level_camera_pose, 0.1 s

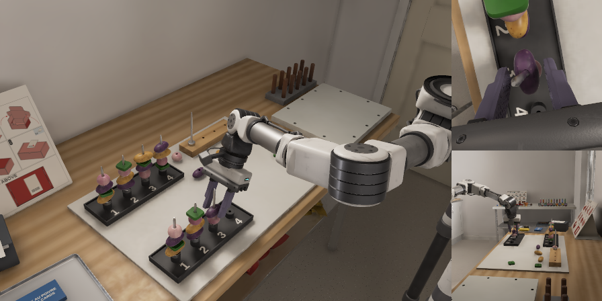R 6 731 771, -27 91 -32, -76 0 65, 38. Base. Camera 1643, 3 58 81, 100 -5 0
R501683443473591468424500565038 B500500500

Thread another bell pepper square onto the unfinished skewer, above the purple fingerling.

R502681444473591468424500565046
